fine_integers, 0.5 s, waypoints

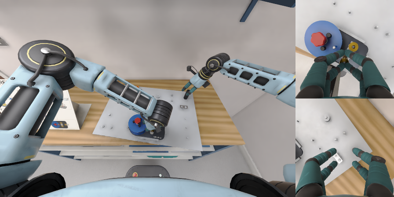R 551 -249 143, 20 21 -96, 71 -71 -1, 37, tips 19 -27 131, 19 27 131, -19 27 131, -19 -27 131. L 342 -22 96, 25 9 -97, 34 -94 0, 0, tips 19 6 130, 19 -7 130, -19 -5 130, -19 7 130. Base. Head 0 52. Camera 128 -1 586, 62 0 -78, 0 -100 0
55098,-24933,14307,-27701,-11417,-4106,3728,1869,-2662,13082,1857,2686,13078,-1857,2684,13080,-1857,-2684,13105,34206,-2161,9600,-30243,-5237,-4026,0,1862,585,13034,1857,-733,13017,-1857,-520,12950,-1857,736,12950,0,0,0,14,8989

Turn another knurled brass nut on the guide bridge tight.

55131,-24926,14333,-27712,-11419,-4101,3737,1873,-2668,13078,1857,2704,13076,-1857,2752,13161,-1857,-2663,13105,33770,-3683,9231,-28907,14520,-3959,0,1862,458,12935,1857,-336,12851,-1857,-279,12858,-1857,532,12913,0,4,4,9,8989
